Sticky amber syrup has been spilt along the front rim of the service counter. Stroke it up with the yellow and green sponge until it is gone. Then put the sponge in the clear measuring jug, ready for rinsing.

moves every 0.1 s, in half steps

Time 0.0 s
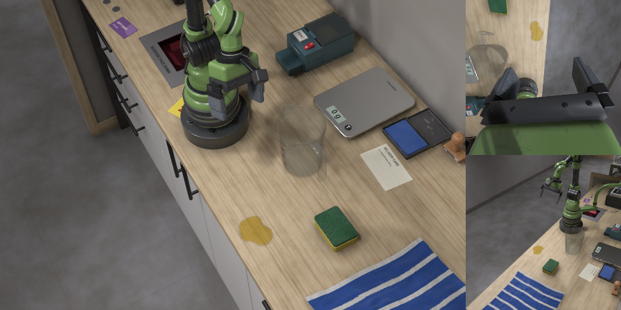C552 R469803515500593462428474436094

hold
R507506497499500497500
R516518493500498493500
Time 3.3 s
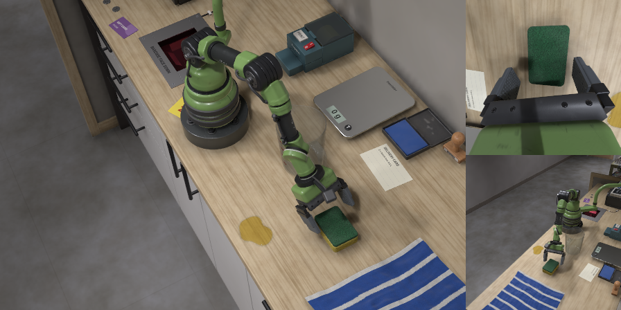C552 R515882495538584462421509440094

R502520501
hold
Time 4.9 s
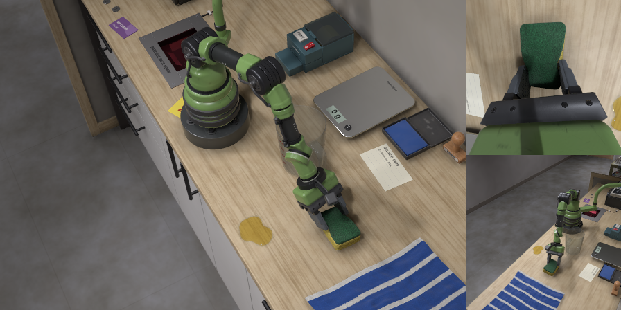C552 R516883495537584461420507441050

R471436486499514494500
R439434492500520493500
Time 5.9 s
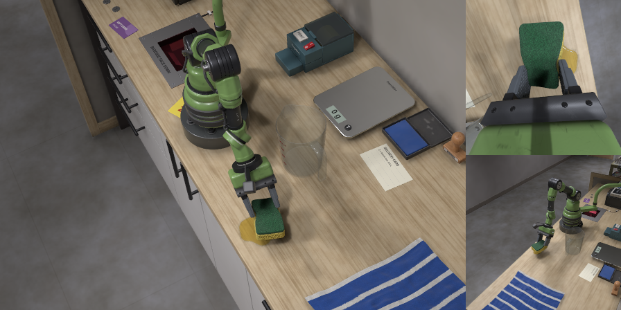C552 R475874500523584452405510472050

hold
R485504502
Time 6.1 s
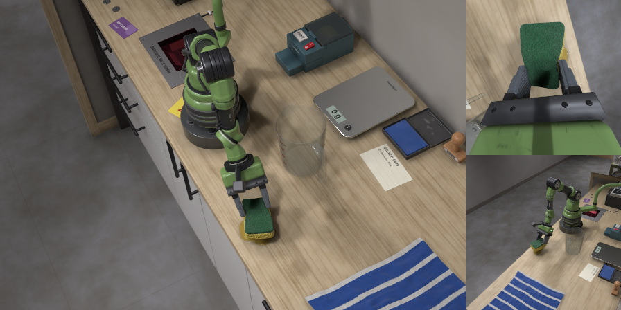C552 R471875500521584451404510475050

hold
hold
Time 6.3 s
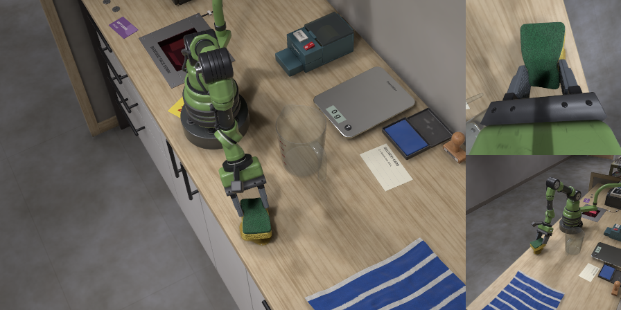C552 R470875500521584451404510475050

hold
R483516504502504501500
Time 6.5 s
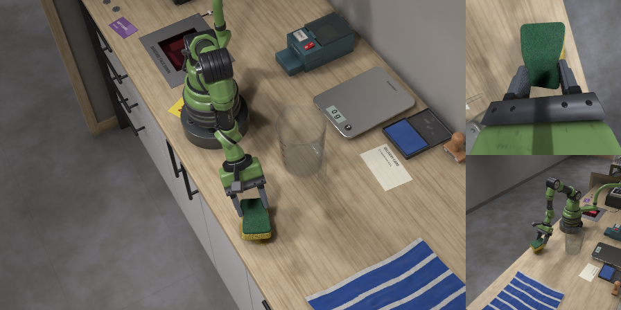C552 R470875500521584451404510475050

R470530507503508499500
R470542507503510499500
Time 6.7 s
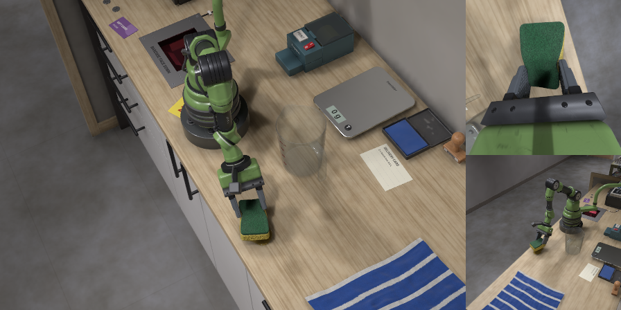C552 R468877501520585451403510477050

R481542504
R492534502500506500500
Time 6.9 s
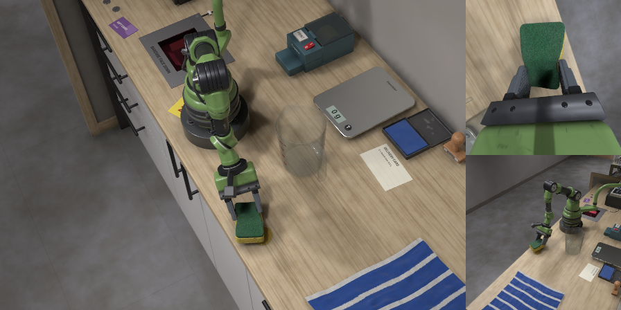C552 R466881501519585451403510480050

R497524501
R500516500500500500500
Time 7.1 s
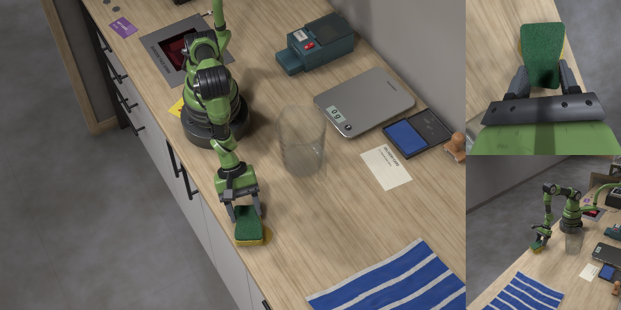C552 R466883501518585451402510481050

R504512500
R511508502500496500500
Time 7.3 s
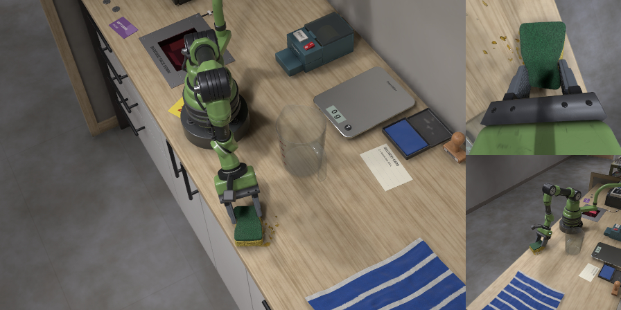C552 R466884501519585451402510481051

R519506503500494500500
R524504503500492500500
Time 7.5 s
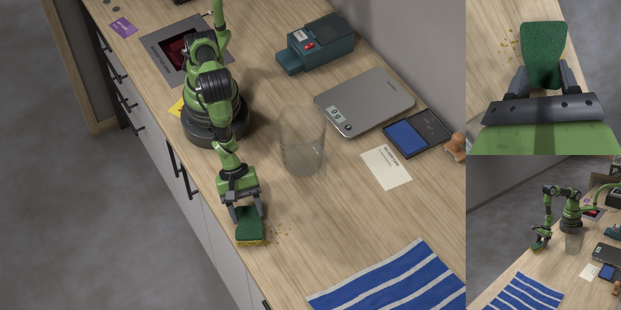C552 R467885502519585451403510480051

R526502504500490500500
R526502504502490501500
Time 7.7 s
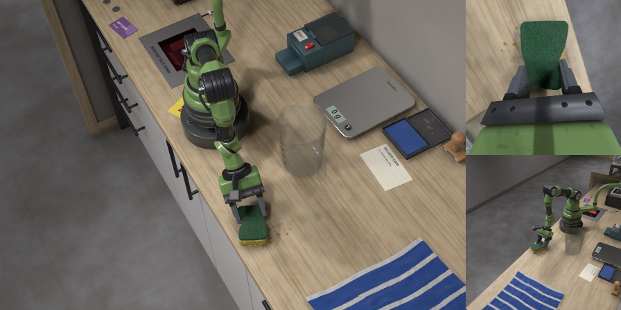C552 R469885502520585451403510477051

R526502504502490501500
R526502504501490498500
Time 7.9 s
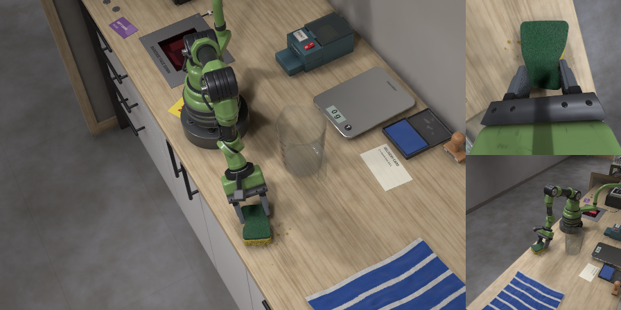C552 R471885502521585452404510474051

R526502504501492498500
R526502504501492498500
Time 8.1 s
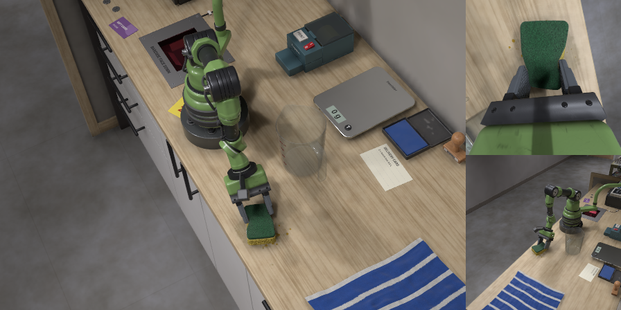C552 R473885502523585452404510472051

R526502504500492500500
R524502503500492500500
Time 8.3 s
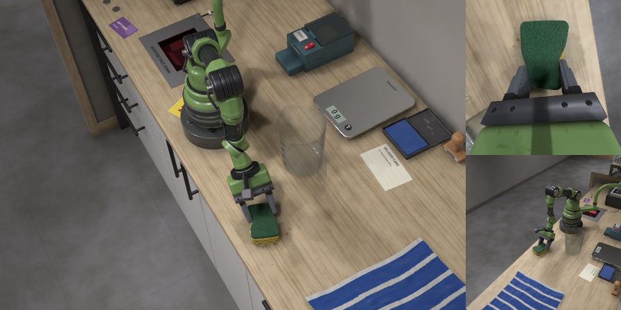C552 R475885503524585453405510470051

R522502502500492500500
R521502504502492501500
